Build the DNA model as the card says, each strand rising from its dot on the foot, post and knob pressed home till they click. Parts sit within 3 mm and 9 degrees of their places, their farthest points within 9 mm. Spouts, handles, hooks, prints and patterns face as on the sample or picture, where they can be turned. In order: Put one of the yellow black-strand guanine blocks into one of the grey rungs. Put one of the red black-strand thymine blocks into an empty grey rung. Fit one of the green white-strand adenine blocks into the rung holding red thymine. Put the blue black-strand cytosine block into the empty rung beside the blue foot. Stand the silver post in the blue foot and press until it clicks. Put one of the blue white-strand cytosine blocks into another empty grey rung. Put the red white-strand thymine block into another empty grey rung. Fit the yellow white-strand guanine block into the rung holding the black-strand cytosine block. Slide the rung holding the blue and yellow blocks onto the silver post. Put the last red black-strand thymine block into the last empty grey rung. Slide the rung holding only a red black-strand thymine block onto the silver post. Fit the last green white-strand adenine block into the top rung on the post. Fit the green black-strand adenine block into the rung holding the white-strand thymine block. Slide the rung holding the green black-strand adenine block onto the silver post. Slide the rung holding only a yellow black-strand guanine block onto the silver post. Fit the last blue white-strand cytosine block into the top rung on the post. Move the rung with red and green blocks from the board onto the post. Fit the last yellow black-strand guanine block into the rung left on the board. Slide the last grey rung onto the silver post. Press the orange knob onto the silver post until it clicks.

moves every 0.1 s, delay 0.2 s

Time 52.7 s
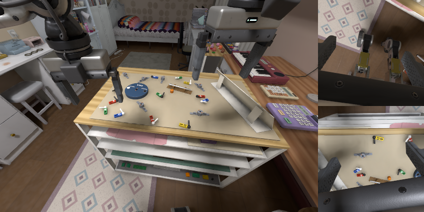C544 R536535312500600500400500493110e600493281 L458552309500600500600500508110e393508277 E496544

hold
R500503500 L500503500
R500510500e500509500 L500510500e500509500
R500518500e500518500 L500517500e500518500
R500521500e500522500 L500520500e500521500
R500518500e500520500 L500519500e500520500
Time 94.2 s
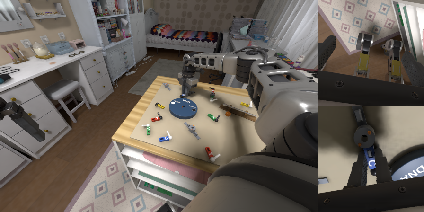C541 R539604394500600500552500414014e568532331 L422554277500600500582500557110e383509217 E466541

R500500500500500500519
hold
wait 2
R500498500
R501491500
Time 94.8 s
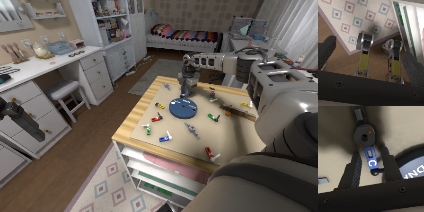C541 R539604394500600500552500414033e568532331 L422554277500600500582500557110e383509217 E466541

R503484498500501501500
R513480491498508504500
R527481483496515508500
R538487476495521512500
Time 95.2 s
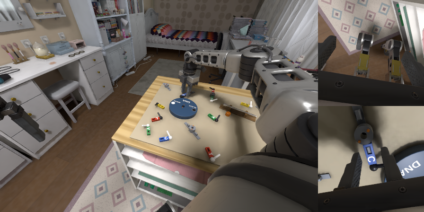C541 R541598392498600499547500412033e573530329 L422554277500600500582500557110e383509217 E466541

R544493472495525514500
R547495471497526515500
R547496471498526516500
R547495472499527516500
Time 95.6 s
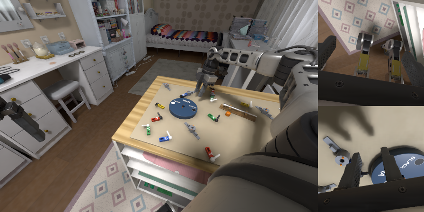C541 R560594381477597498513501401033e595530314 L422554277500600500582500557110e383509217 E466541

R548495474501527516500e536505445
R549495474503526516500e531507442
R548495475504526515500e525509441
R545495477505524513500e517511446
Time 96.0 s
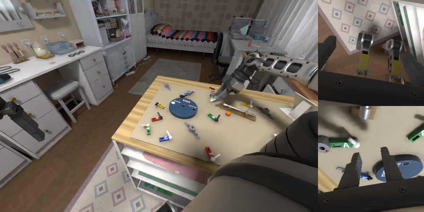C541 R581591369456589514472501404033e612531290 L422553277500600500582500557110e383509217 E466541

R541496480505521511500e511511453
R530498486505516509500
R521498491503511505500
R510498496502505502500
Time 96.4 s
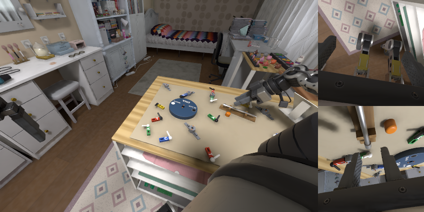C541 R598590360449578536443500418033e617535270 L422553276500600500582500557110e383509217 E466541

R503500498
hold
hold
R499509500499499500491
R499517499
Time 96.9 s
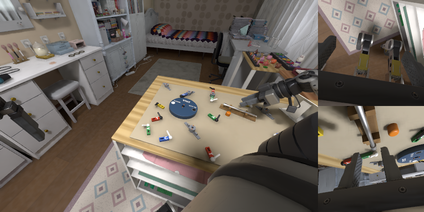C541 R601589359449576539439501421033e618536267 L422553277500600500582500557110e383509217 E466541

R500522500
R500522500
R500518500
R500513500e499507502
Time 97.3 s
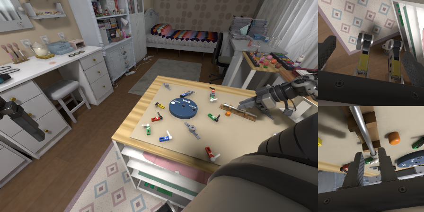C541 R601597359449577538440500420024e617538269 L422553277500600500582500557110e383509217 E466541

R500507500
hold
hold
R500500500500500500476
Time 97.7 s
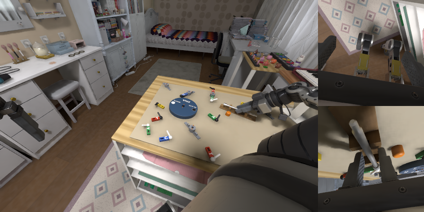C541 R601601359449577538440500420024e617539269 L422553277500600500582500557110e383509217 E466541

hold
hold
hold
R500499500
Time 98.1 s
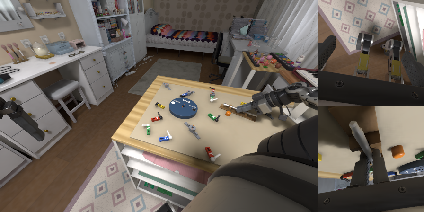C541 R601601359449577538440500420008e617539269 L422553277500600500582500557110e383509217 E466541

R500491500
R498481500499499499500
R488474499496493495500
R476472500493485489500
R465479502491478483500e496481528
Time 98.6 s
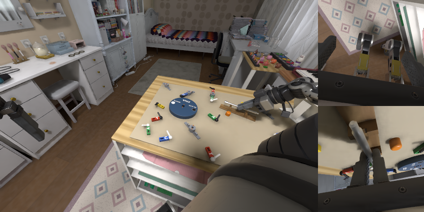C541 R599594359450579534443500417008e617535270 L422553277500600500582500557110e383509217 E466541

R459489502491474478500e492486539
R457493503492472475500e487491543
R457493504494472474500e483496545
R457492506498472474500
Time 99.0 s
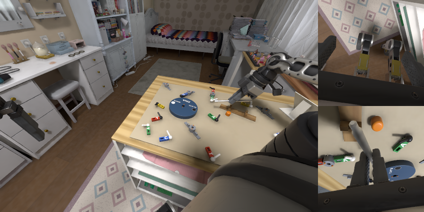C541 R582588359470595507478500402008e614529285 L422553277500600500582500557110e383509217 E466541

R458492507501472474500
R458492508503472474500
R458491510506472475500
R457491511509472476500
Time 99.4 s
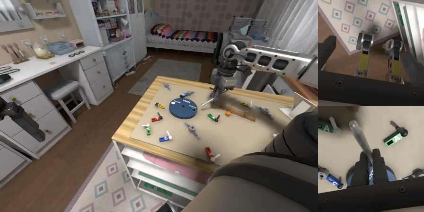C541 R563584362509600502521500402008e603529305 L422554277500600500582500557110e383509217 E466541

R457491512512472477500
R456492513514472478500
R455493514516472480500
R456494513517474483500
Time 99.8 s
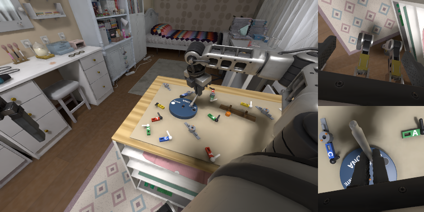C541 R543580368537588529561501421008e588530320 L422554277500600500582500557110e383509217 E466541

R459494512517477486500
R469495510514482490500
R479497506510488494500
R489499503505494497500
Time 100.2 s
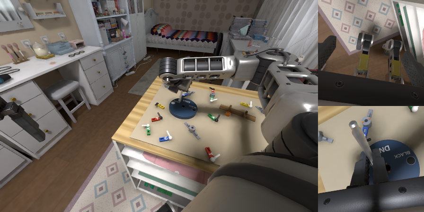C541 R526578373539568562584500446008e576532328 L422554277500600500582500557110e383509217 E466541

R497500501501498499500
hold
hold
R508502494e507496497
